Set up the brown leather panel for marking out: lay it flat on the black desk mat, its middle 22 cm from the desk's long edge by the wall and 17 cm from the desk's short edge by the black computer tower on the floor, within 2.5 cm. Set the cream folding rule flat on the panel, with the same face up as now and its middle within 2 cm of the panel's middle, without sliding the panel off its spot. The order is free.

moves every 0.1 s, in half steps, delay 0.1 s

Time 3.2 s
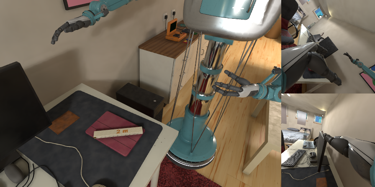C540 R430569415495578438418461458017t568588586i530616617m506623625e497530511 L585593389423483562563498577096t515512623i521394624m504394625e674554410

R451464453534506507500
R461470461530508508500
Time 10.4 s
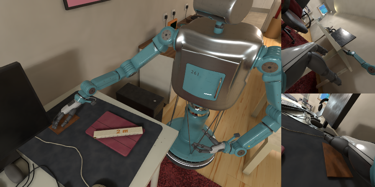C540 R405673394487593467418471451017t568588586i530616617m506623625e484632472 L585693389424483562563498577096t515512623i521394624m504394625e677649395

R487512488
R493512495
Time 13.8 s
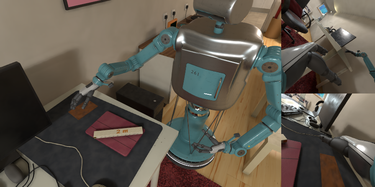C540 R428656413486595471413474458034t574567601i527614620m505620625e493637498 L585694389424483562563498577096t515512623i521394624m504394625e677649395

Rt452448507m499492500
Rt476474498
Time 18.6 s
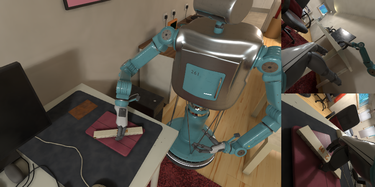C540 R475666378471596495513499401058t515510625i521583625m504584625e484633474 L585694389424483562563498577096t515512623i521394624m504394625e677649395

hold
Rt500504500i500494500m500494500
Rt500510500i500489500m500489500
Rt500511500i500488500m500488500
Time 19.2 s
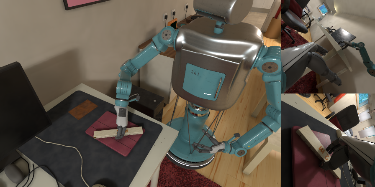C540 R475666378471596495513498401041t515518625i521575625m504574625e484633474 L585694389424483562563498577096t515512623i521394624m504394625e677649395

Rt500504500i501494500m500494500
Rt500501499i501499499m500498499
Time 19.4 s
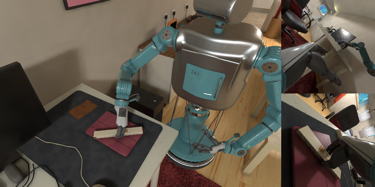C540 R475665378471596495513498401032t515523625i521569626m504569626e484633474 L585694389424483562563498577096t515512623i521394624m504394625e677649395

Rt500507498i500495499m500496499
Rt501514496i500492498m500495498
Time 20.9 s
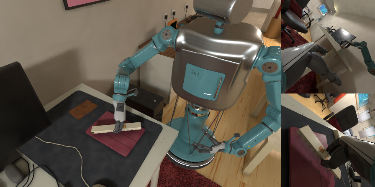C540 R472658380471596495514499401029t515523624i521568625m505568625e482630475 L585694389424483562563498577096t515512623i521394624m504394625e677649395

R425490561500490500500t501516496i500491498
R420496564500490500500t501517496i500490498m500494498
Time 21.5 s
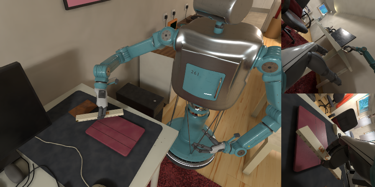C540 R448656400472596492525499403029t515524624i521567626m504568625e476618492 L585694389424483562563498577096t515512623i521394624m504394625e677649395

R420502566502490500500
R420500564500488502500
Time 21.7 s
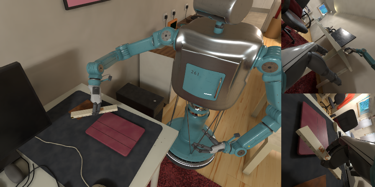C540 R439656407473596491528499404029t515524624i521567626m504568625e476615496 L585694389424483562563498577096t515512623i521394624m504394625e677649395

R420502564500488502500
R421506562502490502500
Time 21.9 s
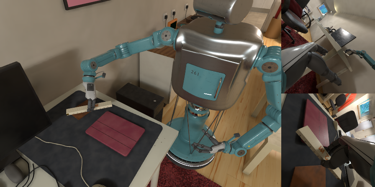C540 R431656413473596489532499405029t515524624i521567626m504568625e475613497 L585694389424483562563498577096t515512623i521394624m504394625e677649395

R434516553502492500500
R450526542500494500500
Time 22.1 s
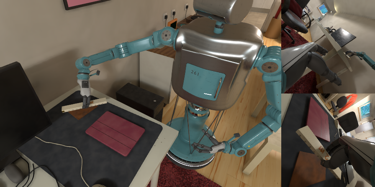C540 R423657420473596489536499407029t515524624i521567626m504568625e475612496 L585694389424483562563498577096t515512623i521394624m504394625e677649395

R472530522
R490524508
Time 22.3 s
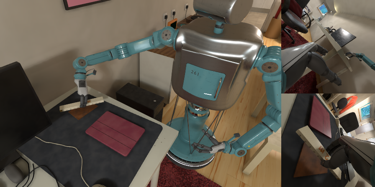C540 R418660423474596488538498407029t515524624i521567626m504568625e474613494 L585694389424483562563498577096t515512623i521394624m504394625e677649395

R498516502502500502500
R500508500
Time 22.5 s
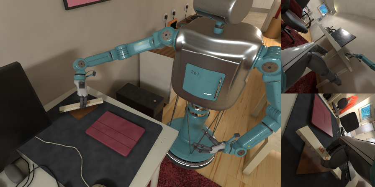C540 R418662424473596488538499407029t515524624i521567626m504568625e474614493 L585694389424483562563498577096t515512623i521394624m504394625e677649395

hold
hold
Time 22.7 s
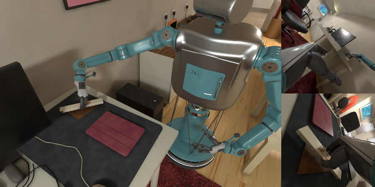C540 R417663424473596488538499407029t515524624i521567626m504568625e475614493 L585694389424483562563498577096t515512623i521394624m504394625e677649395

hold
R500506500
R500512500
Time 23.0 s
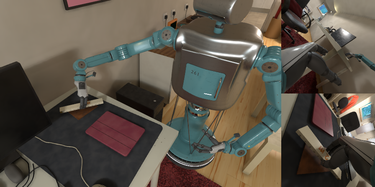C540 R418663424473596489538499407029t515524624i521567626m504568625e475614493 L585694389424483562563498577096t515512623i521394624m504394625e677649395

R502518500
R500518500
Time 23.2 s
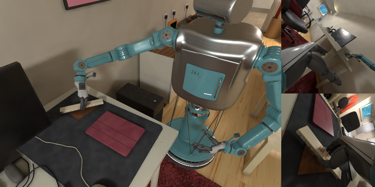C540 R418664424473596489538499407029t515524624i521567626m504568625e475615492 L585694389424483562563498577096t515512623i521394624m504394625e677649395

R500516500
R500514500
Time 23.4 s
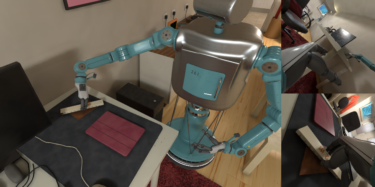C540 R418666424473596489538500407029t515524624i521567626m504568625e475615492 L585694389424483562563498577096t515512623i521394624m504394625e677649395

hold
hold
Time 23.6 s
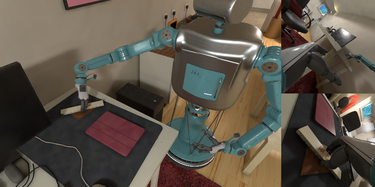C540 R418667424473596488538499407029t515524624i521567625m504568625e475616492 L585694389424483562563498577096t515512623i521394624m504394625e677649395

hold
Rt501508499i500495499m500497499
Rt500501500i500500501m500499500
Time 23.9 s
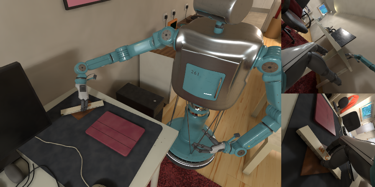C540 R418667424473596488538499407029t515524624i521567625m504568625e475616492 L585694389424483562563498577096t515512623i521394624m504394625e677649395

R500504500t500499500i500501500m500501500
Rt500499500i500502500m500502500
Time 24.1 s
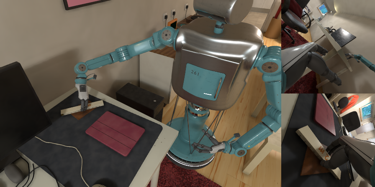C540 R418667424473596488537499407031t515522625i521567626m504568626e475616492 L585694389424483562563498577096t515512623i521394624m504394625e677649395

Rt500499500i500503500m500503500
Rt500498500i500504500m500503500
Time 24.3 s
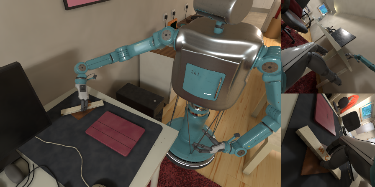C540 R418668424473596488538499407033t515521625i521568625m504569625e475616492 L585694389424483562563498577096t515512623i521394624m504394625e677649395

Rt500492500i500513500m500509500
Ri500515500m500509500
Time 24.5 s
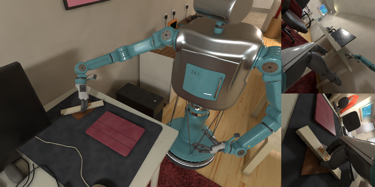C540 R418668424473596488538499407036t515519625i521569625m504571625e475616492 L585694389424483562563498577096t515512623i521394624m504394625e677649395

R502504500t500496500i500514500
Ri500509500m500502500
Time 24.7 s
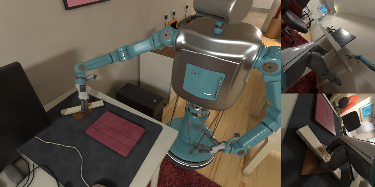C540 R418668424473596488537499407050t515514625i521579625m504578626e475616492 L585694389424483562563498577096t515512623i521394624m504394625e677649395

hold
Ri501503500
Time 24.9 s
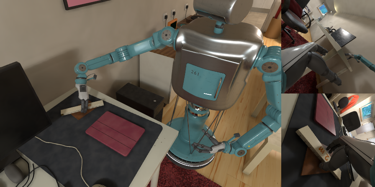C540 R418668424473596488537499407053t515514625i521584625m504579626e475616492 L585694389424483562563498577096t515512623i521394624m504394625e677649395

R500496500i501501500
R500486500i501500500
R502464500i500497500
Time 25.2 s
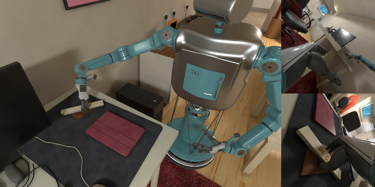C540 R418668424473596488538499407053t515514625i521585625m504579626e475616492 L585694389424483562563498577096t515512623i521394624m504394625e677649395

R504444501i500495500
R513430505
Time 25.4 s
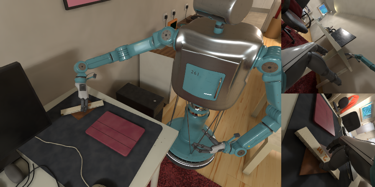C540 R418664424473596489538499407053t515514625i521584625m504579626e475615493 L585694389424483562563498577096t515512623i521394624m504394625e677649395

R527424513i500497500
R539426518
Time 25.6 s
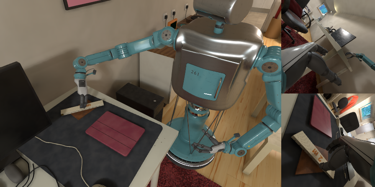C540 R419657424473596489537500407051t515514625i521581625m504579626e474612495 L585694389424483562563498577096t515512623i521394624m504394625e677649395

R543432519e504446558
R538448516e504448548
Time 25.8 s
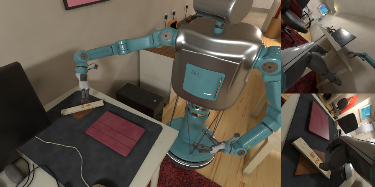C540 R423649426473595489537500407051t515514625i521579625m504579626e475608501 L585694389424483562563498577096t515512623i521394624m504394625e677649395

R527464511e503458532
R517482504e502476518
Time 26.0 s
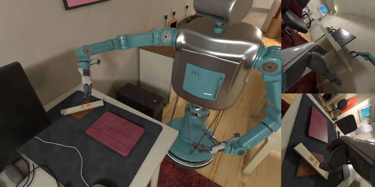C540 R427643428473595489537500407050t515514625i521579625m504579626e475602507 L585693389424483562563498577096t515512623i521394624m504394625e677649395

R507492503
hold
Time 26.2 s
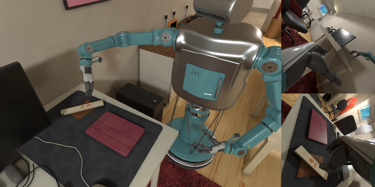C540 R429641428473596489537500407050t515514625i521579625m504579626e475599509 L585694389424483562563498577096t515512623i521394624m504394625e677649395

hold
hold
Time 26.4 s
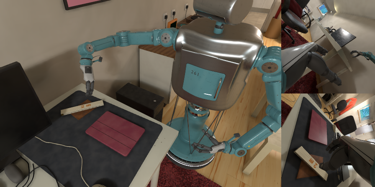C540 R429641429473596489538500407050t515514625i521579625m504579626e475598509 L585694389424483562563498577096t515512623i521394624m504394625e677649395

hold
hold
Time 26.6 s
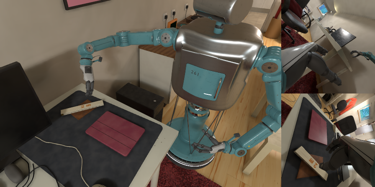C540 R429641429473596489538499407050t515514625i521579625m504579626e475598509 L585694389424483562563498577096t515512623i521394624m504394625e677649395

hold
hold
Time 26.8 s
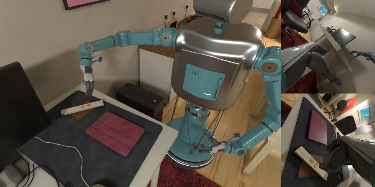C540 R429641429473596489538499407050t515514625i521579625m504579626e475598509 L585694389424483562563498577096t515512623i521394624m504394625e677649395

hold
hold
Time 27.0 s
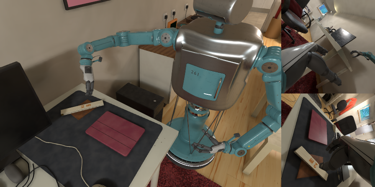C540 R429641429473596489538499407050t515514625i521579625m504579626e475598509 L585694389424483562563498577096t515512623i521394624m504394625e677649395

hold
hold
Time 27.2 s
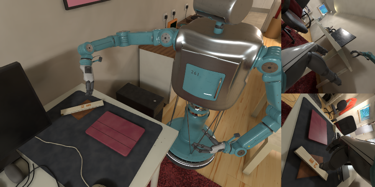C540 R429641429473596489538499407050t515514625i521579625m504579626e475598509 L585694389424483562563498577096t515512623i521394624m504394625e677649395

done
